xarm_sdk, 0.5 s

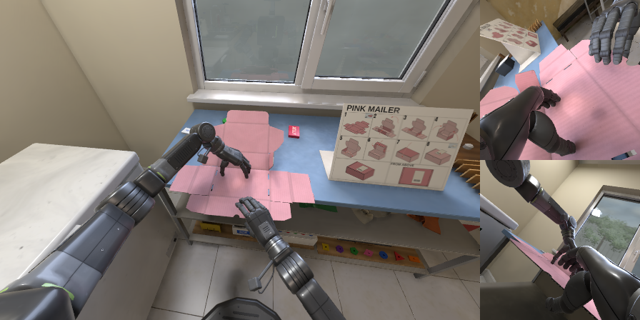R 412 34 5, 63 49 -61, 48 38 79, 67, tips 15 6 124, 21 88 125, 4 88 125, -12 89 122, -27 90 109. L 584 88 16, 2 0 -100, -4 100 0, 84, tips 14 1 125, 21 -100 126, 4 -95 124, -13 -99 122, -28 -99 105. Base. Head 6 38. Camera 123 9 543, 72 8 -69, 11 -99 -1
right.set_servo_cartesian([412.2, 34.1, 5.1, 127.5, 0.2, 127.9])
right.set_gripper_position(595)
right.move_thumb(15.1, 5.6, 124.3)
right.move_index(20.9, 87.7, 125.2)
right.move_middle(4.0, 87.9, 125.1)
right.move_ring(-12.4, 88.9, 121.9)
right.move_little(-27.2, 90.4, 108.8)
left.set_servo_cartesian([584.0, 88.0, 16.3, -180.0, 1.1, -177.5])
left.set_gripper_position(740)
left.move_thumb(13.7, 0.8, 124.7)
left.move_index(21.0, -100.0, 125.5)
left.move_middle(3.7, -95.5, 124.2)
left.move_ring(-12.7, -99.4, 121.8)
left.move_little(-28.0, -99.2, 105.1)
base.move(0.0, 0.0, 0.0)
head.move(6.1, 38.1)

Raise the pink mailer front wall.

right.set_servo_cartesian([439.5, 38.3, 64.7, 127.7, 0.2, 127.9])
right.set_gripper_position(413)
right.move_thumb(15.1, 6.4, 124.3)
right.move_index(20.9, 78.9, 125.2)
right.move_middle(4.0, 77.9, 125.2)
right.move_ring(-12.4, 78.8, 121.9)
right.move_little(-27.0, 82.5, 109.0)
left.set_servo_cartesian([582.3, 92.0, 1.6, -180.5, 0.2, -177.4])
left.set_gripper_position(775)
left.move_thumb(14.6, 2.6, 125.2)
left.move_index(21.1, -100.0, 125.5)
left.move_middle(4.4, -98.0, 125.2)
left.move_ring(-12.7, -99.6, 121.8)
left.move_little(-27.8, -99.9, 104.6)
base.move(0.2, 0.2, 0.0)
